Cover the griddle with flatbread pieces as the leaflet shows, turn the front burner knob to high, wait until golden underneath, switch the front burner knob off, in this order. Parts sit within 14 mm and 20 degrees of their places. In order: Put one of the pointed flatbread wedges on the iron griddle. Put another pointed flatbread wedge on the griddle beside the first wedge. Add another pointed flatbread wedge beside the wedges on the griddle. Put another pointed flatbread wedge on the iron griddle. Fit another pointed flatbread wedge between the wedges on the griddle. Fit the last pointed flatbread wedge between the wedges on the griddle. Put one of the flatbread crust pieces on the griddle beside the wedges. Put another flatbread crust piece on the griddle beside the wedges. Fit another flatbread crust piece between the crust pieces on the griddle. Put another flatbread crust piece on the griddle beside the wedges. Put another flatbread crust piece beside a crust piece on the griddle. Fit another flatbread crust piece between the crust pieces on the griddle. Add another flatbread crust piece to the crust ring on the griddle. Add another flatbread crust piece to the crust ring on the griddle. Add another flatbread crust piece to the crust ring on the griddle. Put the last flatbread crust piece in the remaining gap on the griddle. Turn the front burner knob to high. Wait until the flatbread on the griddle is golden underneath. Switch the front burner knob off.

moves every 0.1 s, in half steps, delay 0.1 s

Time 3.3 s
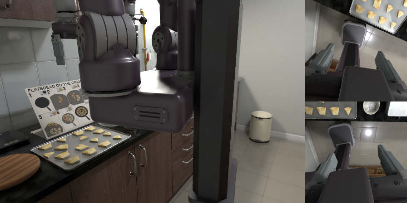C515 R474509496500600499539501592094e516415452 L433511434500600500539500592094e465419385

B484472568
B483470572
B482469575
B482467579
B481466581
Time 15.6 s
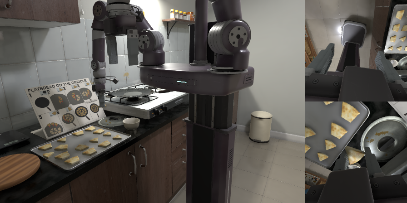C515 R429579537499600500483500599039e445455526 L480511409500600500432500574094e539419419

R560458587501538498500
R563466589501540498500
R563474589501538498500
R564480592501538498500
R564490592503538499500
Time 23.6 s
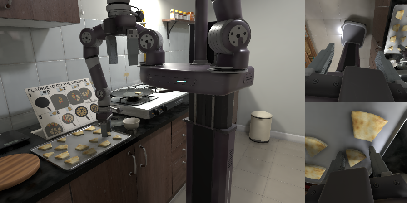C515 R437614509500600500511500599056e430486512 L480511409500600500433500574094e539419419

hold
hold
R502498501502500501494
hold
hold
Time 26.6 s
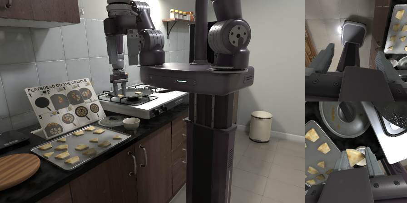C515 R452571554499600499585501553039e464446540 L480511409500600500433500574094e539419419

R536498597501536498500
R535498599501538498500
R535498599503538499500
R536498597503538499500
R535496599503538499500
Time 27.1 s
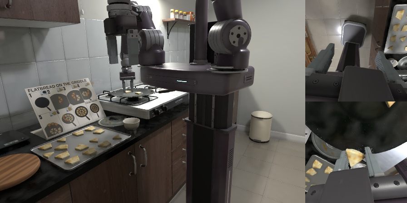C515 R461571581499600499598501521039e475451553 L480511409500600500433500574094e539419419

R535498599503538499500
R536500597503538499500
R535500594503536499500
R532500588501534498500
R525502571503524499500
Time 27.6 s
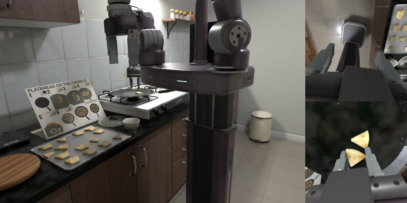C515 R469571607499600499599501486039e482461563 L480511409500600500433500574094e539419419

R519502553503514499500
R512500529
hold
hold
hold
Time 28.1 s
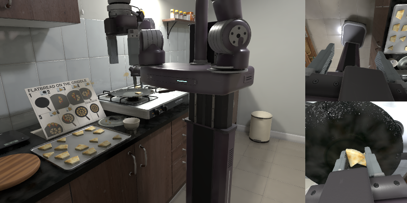C515 R473572620500600499597500474039e485469568 L480511409500600500433500574094e539419419

hold
hold
R499498497
R497498496
hold
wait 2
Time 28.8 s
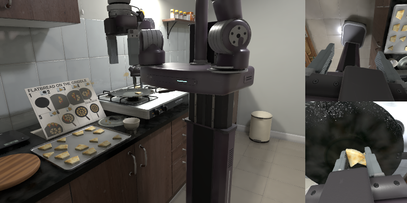C515 R473572619500600500597500474039e485469567 L480511409500600500433500574094e539419419

R498514499
R498528499
R498530499
R498524499
R497520496
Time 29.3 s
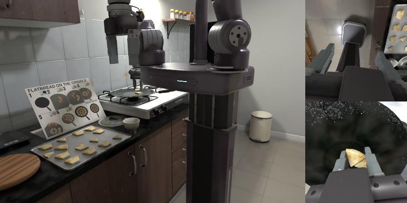C515 R472578620500600499597500474039e485473569 L480511409500600500433500574094e539419419

R500514496
R501506498
R501502498502498501510
R501500498502498501507
R501498498500500500500
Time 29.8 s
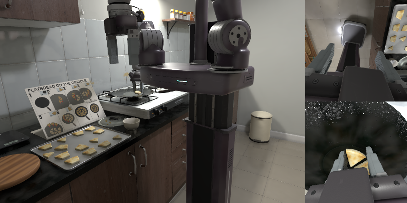C515 R472581619500600500597500475049e484476569 L480511409500600500433500574094e539419419

hold
R499494497
R500474496
R499454490500496500500
R488450464500484500500
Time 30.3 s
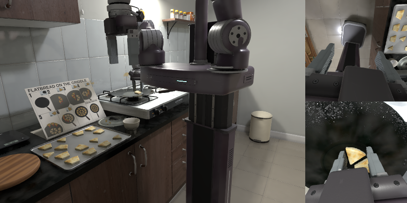C515 R472578619500600500597500475046e484474569 L480511409500600500433500574094e539419419

R476460432500474500500
R466476408500468500500
R461492397498464499510
R458498393498464499500
R460500394497464501500
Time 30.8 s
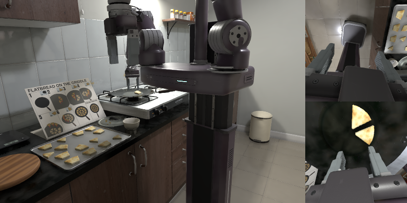C515 R465571599500600501600500502056e480458560 L480511409500600500433500574094e539419419

R460500394497464501500
R460500394498464499500
R462498395498464499500
R461498392499464502500
R461500392499464502500
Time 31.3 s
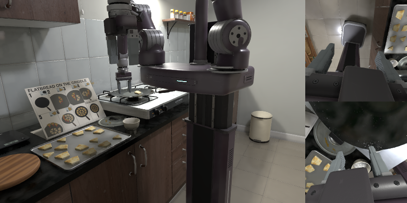C515 R454571571500600501594499535056e470449548 L480511409500600500433500574094e539419419

R461500392497464501500
R461500397497464501500
R461502397497464501500
R462510395497464501500
R462520395497464501500
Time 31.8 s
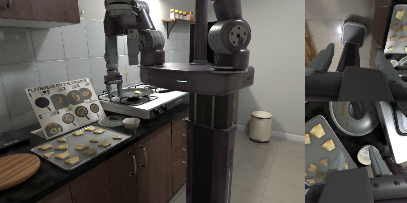C515 R443571542500600501577500564056e458446533 L480511409500600500433500574094e539419419

R463532400498466499500
R464542403500464500500
R466552408499464502500e430548441 Le500502500
R467560414500464500500e430558441
R470566418500464500500
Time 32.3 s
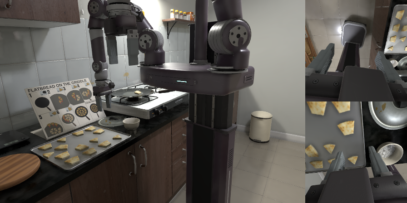C515 R434583517501600500552500586056e442453517 L480511409500600500433500574094e539419419

R472566418499464502500
R472564421499466502500
R476558428499470502500
R481546442499480502500
R486534458
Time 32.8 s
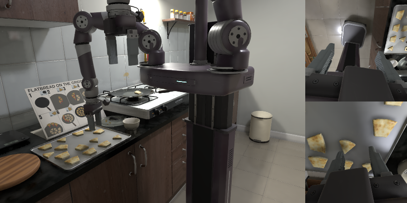C515 R426600496501600501524499597056e429471498 L480511409500600500433500574094e539419419

R492518477
R499506493499498502500
R503500499
hold
hold
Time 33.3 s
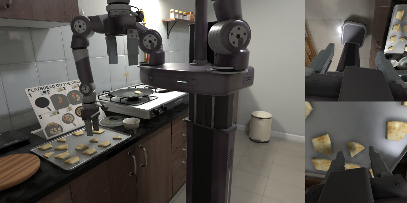C515 R424603492500600500521500598056e427476492 L480511409500600500433500574094e539419419

hold
hold
R504498502
hold
hold
hold
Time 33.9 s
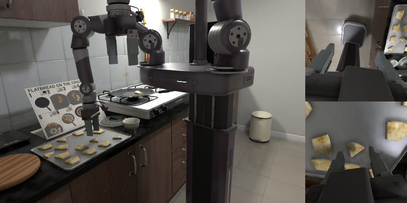C515 R424603492500600500521500598056e427476492 L480511409500600500433500574094e539419419

R503514499
R505532498
R504534497
R503528499
R503520499
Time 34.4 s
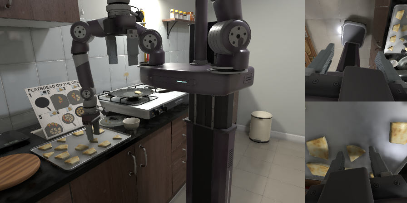C515 R425610492500600500521500598056e426481492 L480511409500600500433500574094e539419419

R504514500
R503508499
R502504501
hold
hold
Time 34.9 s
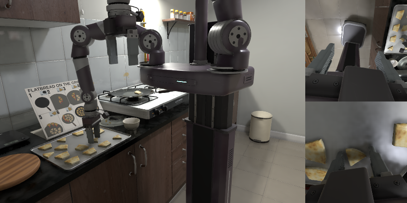C515 R425613492500600500521500598056e426485492 L480511409500600500433500574094e539419419

R503498499500498500481
hold
hold
R502498501499500502493
hold
hold
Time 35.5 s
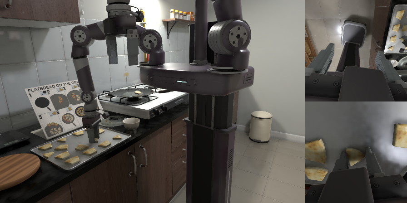C515 R425613492500600500520500598039e426486492 L480511409500600500433500574094e539419419

hold
hold
R503474499502500501506
R504448505502502501500
R512434527500506500500
R520432554499510497500
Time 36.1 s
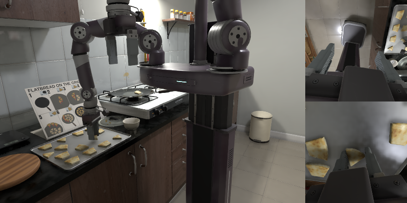C515 R425608492499600500521500598039e427480492 L480511409500600500433500574094e539419419

R526438578501512498500
R529446589501512498500
R532450592501512498500
R532450592501512498500
R532448592501514498500
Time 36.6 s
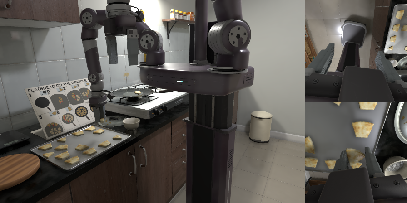C515 R430592512500600500531500595039e434464512 L480511409500600500433500574094e539419419

R532448592500514500500
R532450592500512500500e547456569 Le500502500
R532450592500512500500e551460564
R532454597500514500500e555466557 Le497500501
R532460600501514498500
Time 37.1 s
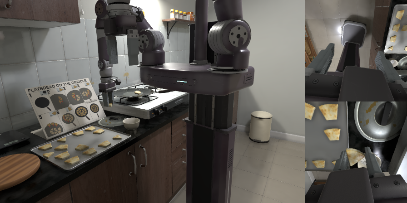C515 R438578538500600500542500591039e448452531 L480511409500600500433500574094e539419419

R534468601501512498500
R533476602501512498500
R534484605503514499500
R536492606503514499500
R533496607501512498500
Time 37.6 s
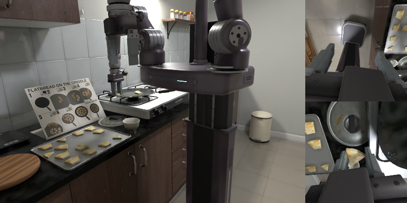C515 R445571565499600500553501585039e462448545 L480511409500600500433500574094e539419419

R534498605501512498500
R534498605503512499500
R534496605503514499500
R536498606503514499500
R535500603503512499500
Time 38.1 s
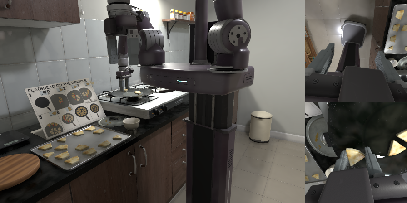C515 R453571594500600499562501578039e471456557 L480511409500600500433500574094e539419419

R532500600503512499500
R530502591503512499500
R524504572503508499500
R519502553502504501500
R510500528
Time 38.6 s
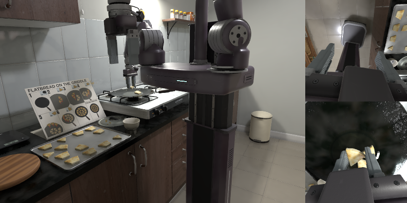C515 R461572619500600500569500572039e478471567 L480511409500600500433500574094e539419419

hold
hold
R502498496
hold
hold
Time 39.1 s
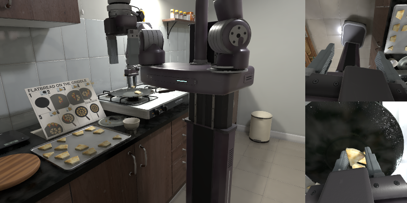C515 R462572623499600500570500572039e479474568 L480511409500600500433500574094e539419419

hold
R499498497
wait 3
R499514497
R498530499
R497532501
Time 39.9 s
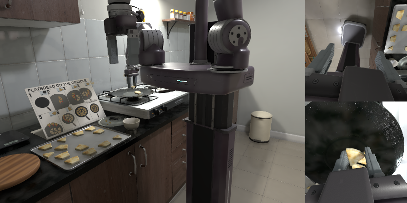C515 R462573623499600500570500571039e479475568 L480511409500600500433500574094e539419419

R497524501501500498500
R498518499
R499514497
R501508498
R501504498500500500510
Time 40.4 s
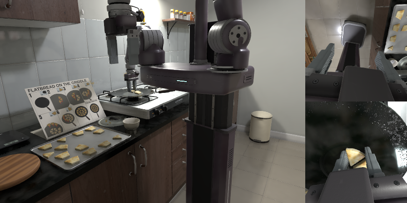C515 R461580624500600500570500571039e478482569 L480511409500600500433500574094e539419419

R501502498500500500507
hold
hold
R501494498
R499474497
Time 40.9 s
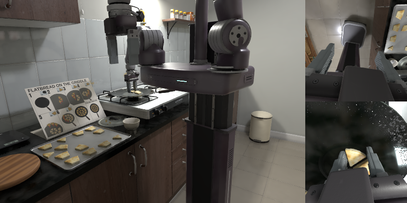C515 R461581624500600500570500571046e478483570 L480511409500600500433500574094e539419419

R499454490500498500500
R487450466500488500500
R471460436500478500500
R459476416500474500500
R454490404498472499511
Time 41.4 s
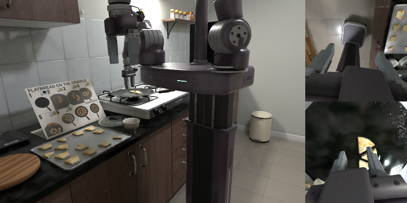C515 R457571615500600501562499579046e476470566 L480511409500600500432500574094e539419419

R454498400497472501500
R453500399497472501500
R453500399497472501500
R453500399498472499500
R453498399498472499500
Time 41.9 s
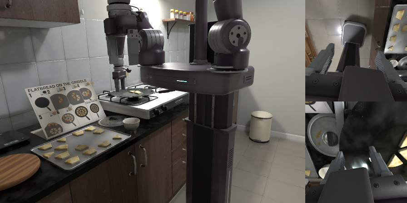C515 R444571588500600501539499592057e466457555 L480511409500600500433500574094e539419419

R452500401499472502500
R454502400499470502500
R454504400497470501500
R453508402497472501500
R452514401497472501500e448500453 Le500502500
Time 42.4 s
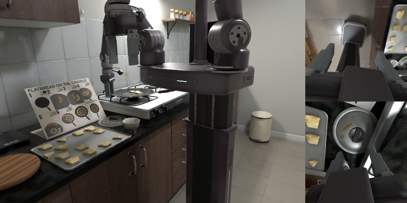C515 R432572562500600501513499599057e455451541 L480511409500600500433500574094e539419419

R453520402497472501500
R455526403499472502500
R456528405499472502500
R455528403497472501500
R455528403497472501500
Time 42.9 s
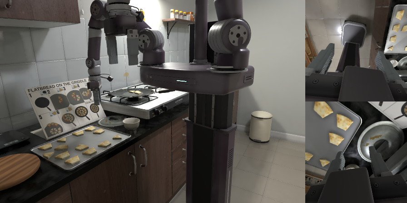C515 R419578536500600501487499599057e442454527 L480511409500600500433500574094e539419419

R456528405499472502500
R456530405499472502500
R456530405499472502500
R457528404499470502500
R455528403498470499500
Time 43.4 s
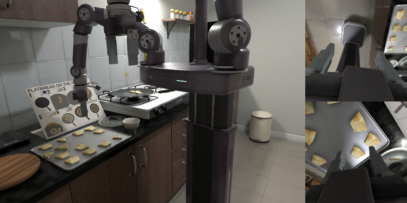C515 R407586510500600501461499592057e431462508 L480511409500600500433500574094e539419419

R456528405498472499500
R457528404499472502500
R457528404499472502500
R456528405497472501500
R456528405497472501500
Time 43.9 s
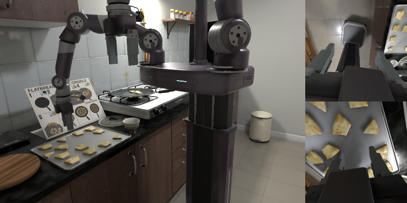C515 R395594485501600501438500578057e425472489 L480511409500600500433500574094e539419419

R458528406499472502500
R460526410498474504500
R462524415498476504500
R468520433499486502500
R478514449
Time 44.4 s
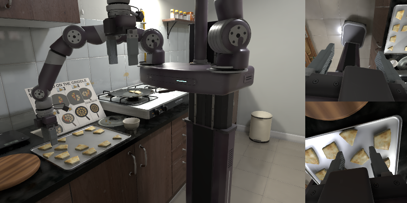C515 R384602461500600501421500562057e424487474 L480511409500600500433500574094e539419420

R490508472
R499502490
hold
hold
hold
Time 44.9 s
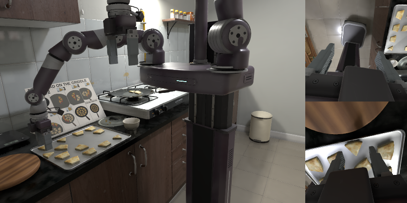C515 R382604456500600501421500561057e425493470 L480511409500600500433500574094e539419420

hold
R502498501
hold
R504496502
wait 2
R503498499
R503508499500498500500
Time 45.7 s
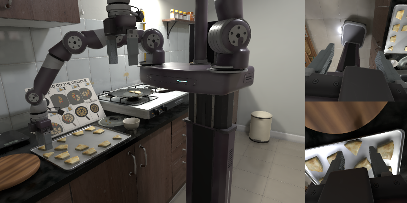C515 R382604456500600500421500561057e425492470 L480511409500600500433500574094e539419420

R507524499
R510534499500496500500
R508532498
R506524497499498502500
R505518498
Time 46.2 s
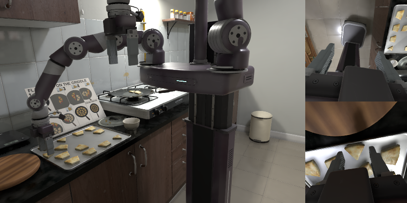C515 R383610456501600501420500559057e425499470 L480511409500600500433500574094e539419420

R504512500
R502506501
R500500500
R499498497
hold
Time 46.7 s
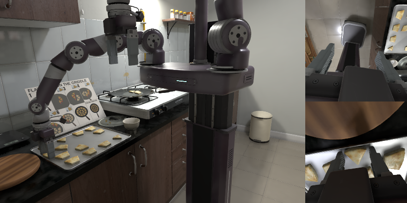C515 R383614456500600500419500559057e425502470 L480511409500600500433500574094e539419420

R503498499500500500487
R503498499
hold
R503498499500500500494
hold
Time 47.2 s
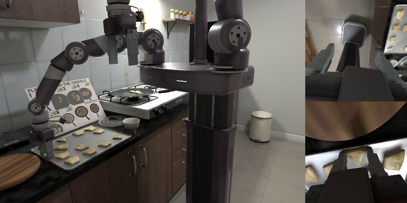C515 R382614455500600500419500559047e425503470 L480511409500600500433500574094e539419420

hold
R503498499500500500507
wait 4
R504492502
R504486502
R504480502
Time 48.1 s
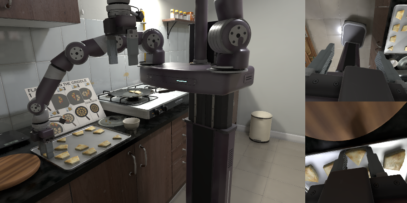C515 R383614455500600500419500559046e425502470 L480511409500600500433500574094e539419420

R505476503
R505476503
R505478503
R505486503
hold
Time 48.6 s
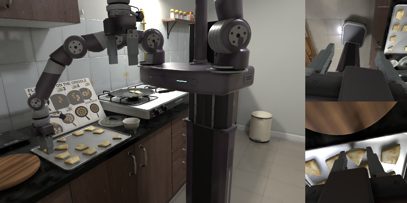C515 R383609456500600500419500559046e425496470 L480511409500600500433500574094e539419419

hold
R508480511
R517464527
R528460549500502500500
R539464571500504500500
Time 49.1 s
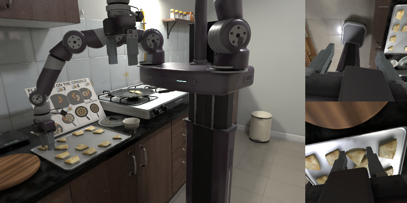C515 R384604459500600500419500559046e424490471 L480511409500600500433500574094e539419420

R544466586
R546468591501504498500
R548468592501504498500
R548468592501504498500
R548468592501504498500
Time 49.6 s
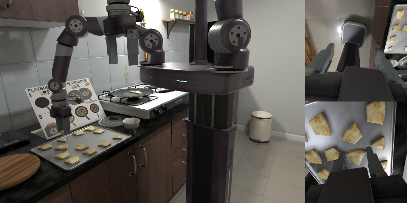C515 R395596481499600499421500562046e425474486 L480511409500600500433500574094e539419419

R548470592501504498500
R550470593501504498500
R551468594501504498500
R548468592502504501500
R548468592503504499500
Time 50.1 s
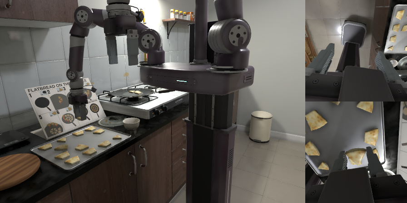C515 R407588506500600499423500564046e430463504 L480511409500600500433500574094e539419419

R547468594501504498500
R549468595501504498500
R548470592503504499500
R550468593503504499500
R550468593501504498500
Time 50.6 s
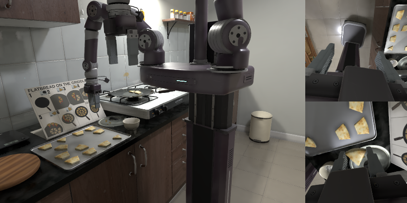C515 R419580532500600500426500567046e440455523 L480511409500600500433500574094e539419419

R550470593501504498500
R549474595501504498500
R548478597503504499500
R549484597503504499500
R549488597501504498500
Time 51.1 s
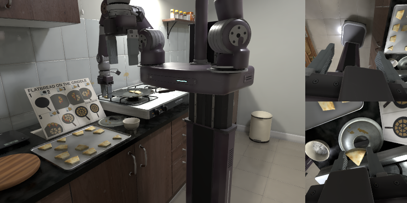C515 R432573557500600499428500570046e453451538 L480511409500600500433500574094e539419419

R549492597500504500500
R550496596503504499500
R549498597503504499500
R549498595503504499500
R546500591503504499500
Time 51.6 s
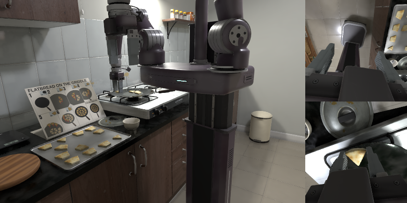C515 R444571583500600499431500572046e465455552 L480511409500600500433500574094e539419419

R544502583503504499500
R535502569
R525502550
R513500526
hold
